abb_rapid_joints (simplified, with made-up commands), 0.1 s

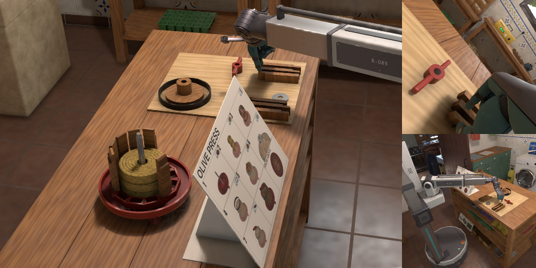R joints 30 83 197 -38 -74 63, 614 -446 69, -18 0 -98, 2 -100 0, 10, tips 15 27 122, 15 68 123, 7 36 87, -9 32 79, -18 32 70. Torso joints 712. Base. Camera 286 1400 1137, 23 -78 -58, -97 -25 -5
MoveAbsJ [29.8,82.9,197.4,-37.8,-73.6,63.3], v10, fine, tool0;
g_MoveTo 10.1;
Set_thumb [15.0,26.9,121.7];
Set_index [15.0,67.8,122.9];
Set_middle [6.7,36.1,86.7];
Set_ring [-8.9,31.6,78.8];
Set_little [-18.0,32.1,70.4];
Set_torso [712.2];
Set_base [0.0,0.0,0.0];

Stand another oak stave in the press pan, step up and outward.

MoveAbsJ [29.7,82.7,205.2,-37.8,-73.5,63.6], v400, fine, tool0;
g_MoveTo 12.0;
Set_thumb [15.0,24.9,121.7];
Set_index [15.0,69.8,122.9];
Set_middle [6.7,36.0,86.7];
Set_ring [-9.2,31.6,77.6];
Set_little [-17.5,32.3,71.0];
